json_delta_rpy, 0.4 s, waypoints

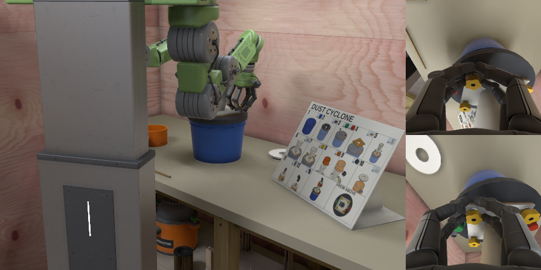R 604 -225 205, 14 16 -98, -74 67 0, 5, tips 19 -13 143, 18 8 142, -18 22 146, -18 -21 146. L 618 -44 205, -11 -17 -98, 85 -52 -1, 0, tips 18 10 142, 18 -4 139, -18 -20 145, -18 21 146. Base. Camera -1178 -579 594, 93 26 -27, 27 -96 0

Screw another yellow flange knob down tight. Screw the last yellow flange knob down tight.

{"right": {"position": {"x": -1.1, "y": 0.7, "z": 0.2}, "rotation": {"roll": 0.0, "pitch": 0.1, "yaw": -5.5}, "grip": 0.29, "thumb": {"thumb_x": 0.0, "thumb_y": -14.0, "thumb_z": 3.0}, "index": {"index_x": 0.0, "index_y": 18.0, "index_z": 4.0}, "middle": {"middle_x": 0.0, "middle_y": 4.8, "middle_z": 1.1}, "ring": {"ring_x": 0.0, "ring_y": -6.0, "ring_z": 1.0}}, "left": {"position": {"x": 0.5, "y": -0.5, "z": 1.0}, "rotation": {"roll": 0.0, "pitch": -0.3, "yaw": -3.9}, "grip": 0.31, "thumb": {"thumb_x": 0.0, "thumb_y": 17.2, "thumb_z": 5.2}, "index": {"index_x": 0.0, "index_y": -23.0, "index_z": 7.1}, "middle": {"middle_x": 0.0, "middle_y": -8.0, "middle_z": 1.4}, "ring": {"ring_x": 0.0, "ring_y": 7.3, "ring_z": 0.8}}, "base": {"forward": 0.0, "left": -0.2, "turn_left": 0.0}}
